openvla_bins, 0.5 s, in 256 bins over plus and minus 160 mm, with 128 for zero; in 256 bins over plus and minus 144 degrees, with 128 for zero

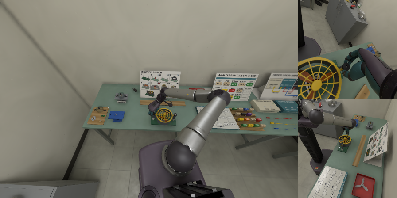R 44 131 888, 1 61 79, -82 45 -34, 21, tips 14 28 124, 24 64 125, 6 64 125, -10 43 56, -22 42 51. Base. Head -10 52. Camera 898, 0 -61 -79

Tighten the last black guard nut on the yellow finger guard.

128 128 128 128 135 137 17 128 128 128 128 128 128 128 128 128 128 128 128 128 128 128 128 128 128 128 128
